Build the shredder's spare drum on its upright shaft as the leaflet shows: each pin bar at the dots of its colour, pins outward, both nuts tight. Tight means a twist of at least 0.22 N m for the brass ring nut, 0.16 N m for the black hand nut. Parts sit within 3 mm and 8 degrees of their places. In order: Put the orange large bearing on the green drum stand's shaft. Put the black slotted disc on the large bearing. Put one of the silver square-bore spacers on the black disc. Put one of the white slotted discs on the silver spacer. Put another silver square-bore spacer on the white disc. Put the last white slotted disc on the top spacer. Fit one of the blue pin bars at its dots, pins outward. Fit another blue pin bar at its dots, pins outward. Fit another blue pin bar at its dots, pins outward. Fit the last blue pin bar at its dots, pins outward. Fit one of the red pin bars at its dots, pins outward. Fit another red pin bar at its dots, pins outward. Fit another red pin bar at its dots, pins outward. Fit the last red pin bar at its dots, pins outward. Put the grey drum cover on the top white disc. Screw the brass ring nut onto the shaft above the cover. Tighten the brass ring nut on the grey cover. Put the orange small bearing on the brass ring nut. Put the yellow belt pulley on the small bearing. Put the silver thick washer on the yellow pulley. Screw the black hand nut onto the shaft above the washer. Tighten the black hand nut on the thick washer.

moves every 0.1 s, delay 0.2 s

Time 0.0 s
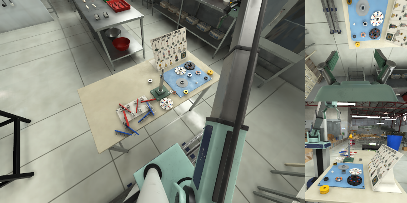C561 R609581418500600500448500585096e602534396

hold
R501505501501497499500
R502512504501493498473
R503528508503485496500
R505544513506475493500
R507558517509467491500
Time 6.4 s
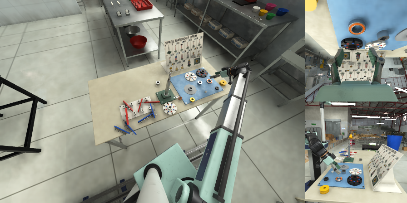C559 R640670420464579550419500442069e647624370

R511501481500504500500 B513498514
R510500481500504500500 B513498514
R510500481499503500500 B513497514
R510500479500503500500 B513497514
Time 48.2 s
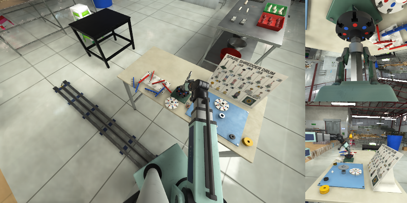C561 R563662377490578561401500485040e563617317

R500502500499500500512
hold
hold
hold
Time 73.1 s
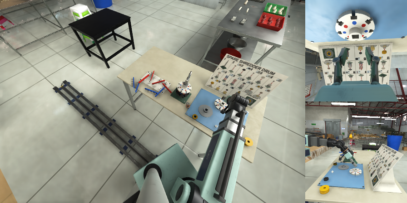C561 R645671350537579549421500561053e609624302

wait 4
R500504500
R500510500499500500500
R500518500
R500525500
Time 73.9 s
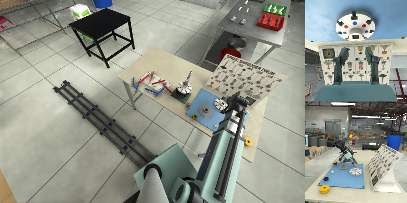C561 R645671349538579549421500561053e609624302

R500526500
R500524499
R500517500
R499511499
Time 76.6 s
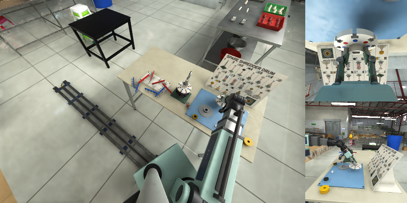C561 R640668351538579548421500561040e605621303

R456444515
R456444515
R456443515
R456443515
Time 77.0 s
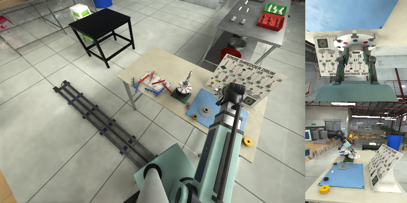C561 R626648356538579548421501561040e592605307

R456443515
R456444515
R456444515
R455446515
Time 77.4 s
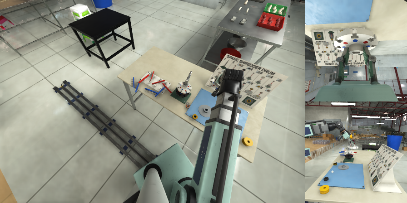C561 R610628361538579548421501561040e580589311

R454449515
R451460517
R447473518
R442490520
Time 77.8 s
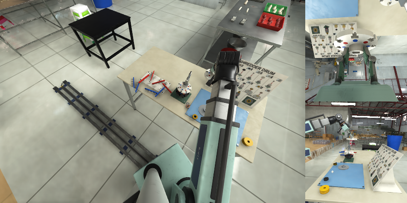C561 R595610366538579548421500561040e567574316

R440503520
R444513519
R453518515
R470517509
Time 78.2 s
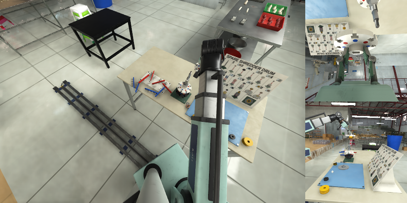C561 R575604373538579548421501561040e551568322

R485514504
R496508501
hold
hold
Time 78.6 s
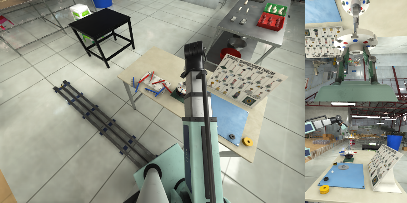C561 R563610377538579548421501561040e541573326

hold
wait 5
R500506500
R500513501
R500525501
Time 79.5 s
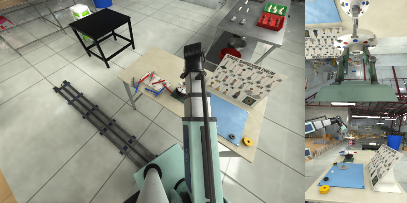C561 R563611377538579549421500561040e541574326

R500533500
R500535499
R500531499
R500525500
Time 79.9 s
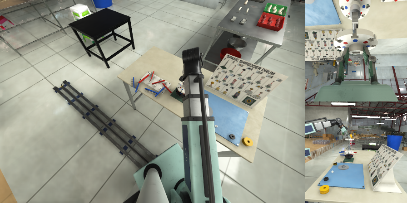C561 R563618377538579549421500561040e541580326

R500521500
R500519500
R500517499
R499516499
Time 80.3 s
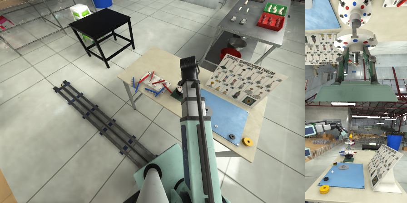C561 R563628377538579549421500561040e541589325

R499516499
R499519500
R500522500
R500522500
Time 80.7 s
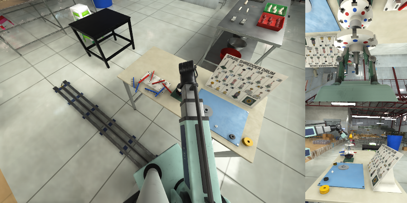C561 R563634377538579549421500561040e541594325

R500519500
R500515500
R500509500
R500505500
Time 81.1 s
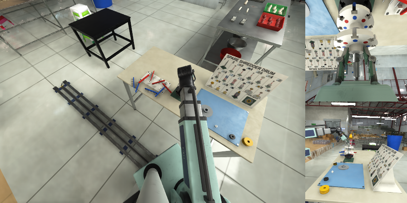C561 R563641377538579549421500561040e541600325

R500502500500500500513
hold
hold
hold
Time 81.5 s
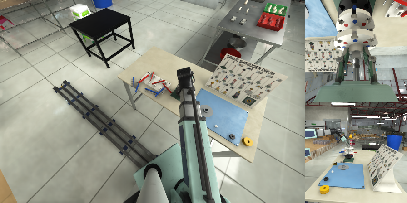C561 R563644377538579549421500561040e541602324

hold
hold
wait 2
R498495497
R494489493499499500500
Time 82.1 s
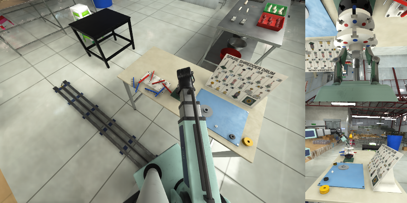C561 R563644377538579549421500561053e541602325

R485481490498497501500
R475476488497493503470
R458474492493486505500
R444475496489479507500
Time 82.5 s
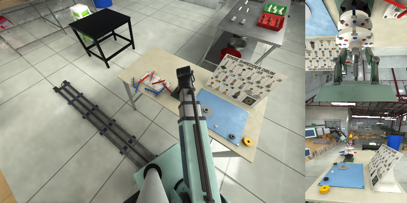C561 R560639375536580548419501559053e540599323

R434477500485475508500
R430478502484472508500
R430478502482471507500
R431481503482471506500
